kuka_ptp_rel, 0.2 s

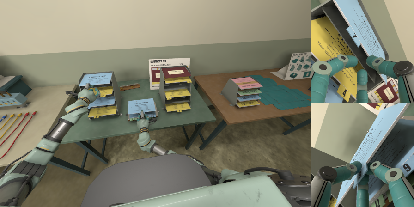R joints 18 -1 -50 70 -66 -55 -68, 601 8 93, 100 0 -4, -4 1 -100, 0, tips 0 -9 146, 5 4 145, -5 4 146. L joints 35 38 -34 93 10 -44 -118, 717 318 270, 98 0 -21, 21 0 98, 17, tips 0 16 147, 14 -9 146, -15 -9 147. Torso joints 484. Base. Head -9 47. Camera 104 -11 719, 67 -11 -73, -16 -99 0

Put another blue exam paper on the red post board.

R: PTP_REL {A1 -0.15, A2 -0.17, A3 0.37, A4 0.25, A5 1.11, A6 0.09, A7 -1.41}
R: GRIP(42.6)
L: PTP_REL {A1 0.40, A2 -0.22, A3 -0.18, A4 -0.64, A5 -0.01, A6 0.30, A7 -0.18}
L: GRIP(17.5)
